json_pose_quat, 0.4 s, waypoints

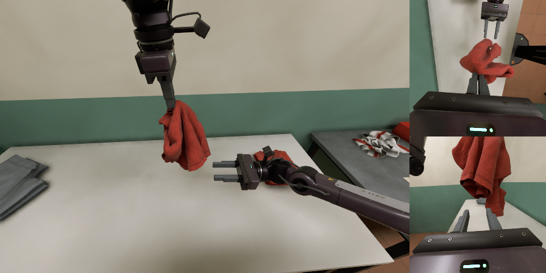R 460 -20 255, -10 99 6, 99 9 4, 39. L 484 104 482, 7 -5 -100, -99 -11 -7, 3. Base. Head 3 39. Camera 141 3 658, 77 4 -63, 5 -100 0
{"right": {"position": [0.460, -0.020, 0.255], "rotation": [0.530, -0.452, -0.516, -0.499], "gripper": 0.039}, "left": {"position": [0.484, 0.104, 0.482], "rotation": [0.004, -0.743, 0.667, -0.045], "gripper": 0.003}, "base": [0.000, 0.000, 0.000], "head": [0.052, 0.682]}

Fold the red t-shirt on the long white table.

{"right": {"position": [0.460, -0.014, 0.248], "rotation": [0.510, -0.401, -0.512, -0.563], "gripper": 0.038}, "left": {"position": [0.484, 0.104, 0.483], "rotation": [0.004, -0.743, 0.668, -0.045], "gripper": 0.000}, "head": [0.050, 0.684]}
